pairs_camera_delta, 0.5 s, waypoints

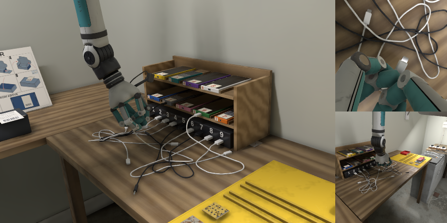R -77 48 988, 50 86 12, -67 47 -58, 10, tips 0 -6 133, -21 7 90, 11 16 131, 12 1 116, 10 -10 115. Base. Camera 459, -7 -94 -34

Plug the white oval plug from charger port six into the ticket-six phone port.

position x=+28 y=-34 z=+30 rotation rx=-2.3 ry=-31.0 rz=-10.9 grip=-10 thumb thumb_x=+0 thumb_y=+5 thumb_z=-5 index index_x=+1 index_y=+0 index_z=+2 middle middle_x=-3 middle_y=-4 middle_z=-3 ring ring_x=-1 ring_y=-6 ring_z=-5 little little_x=+3 little_y=+5 little_z=-5 | base forward=+0 left=+0 turn_left=+0.0
